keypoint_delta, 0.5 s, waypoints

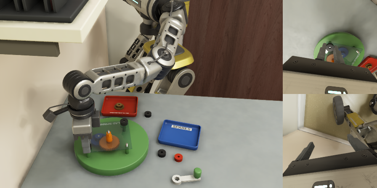R -88 1073 1535, 0 100 0, 45 0 -89, 110. L -155 616 614, 0 100 0, -12 0 99, 24. Base. Camera 1532, 0 58 82, 100 0 0

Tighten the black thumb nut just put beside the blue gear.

L500500500522500467478500533
